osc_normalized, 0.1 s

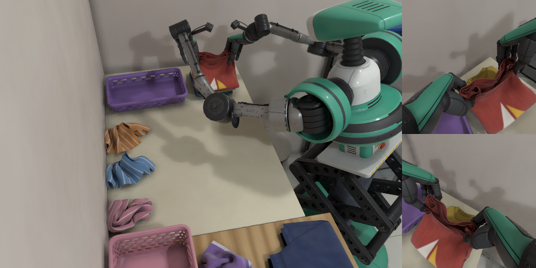R 597 38 888, 8 39 -92, 92 -38 -8, 3, tips 13 37 125, 20 54 126, 3 54 127, -13 48 122, -28 49 109. L 664 147 894, -24 -11 -97, -73 67 11, 2, tips 17 -41 123, 21 -58 125, 4 -57 125, -12 -52 121, -28 -55 109. Base. Camera -289 1068 1772, 51 -51 -69, -70 -71 0

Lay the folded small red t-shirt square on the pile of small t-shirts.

[0.007, -0.006, -0.009, 0.004, 0.003, 0.001, 1.00, 0.000, 0.000, 0.000, 0.000, 0.000, 0.000, 0.000, 0.000, 0.000, 0.000, 0.000, 0.000, 0.000, 0.000, 0.000, 0.010, -0.005, -0.011, 0.008, 0.006, 0.007, 1.00, 0.000, 0.000, 0.000, 0.000, 0.000, 0.000, 0.000, 0.000, 0.000, 0.000, 0.000, 0.000, 0.000, 0.000, 0.000, 0.000, 0.000, 0.000]
